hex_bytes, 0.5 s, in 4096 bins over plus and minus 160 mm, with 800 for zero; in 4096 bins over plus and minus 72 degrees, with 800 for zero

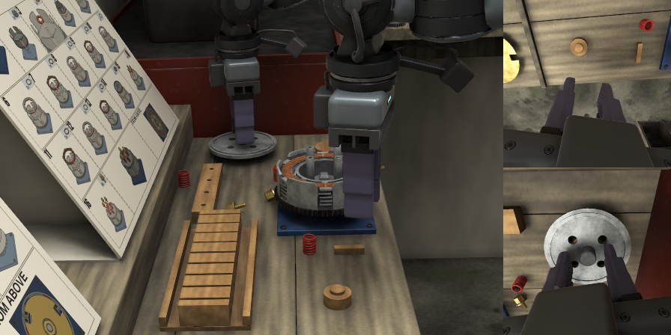R -34 428 1141, 0 100 0, -13 0 99, 40. L 97 349 719, 0 100 0, 30 -1 95, 30. Base. Camera 468, -2 40 92, 100 5 0

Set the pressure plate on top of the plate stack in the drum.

8037F67DB800800800FF5800800800800800800AE0800800800
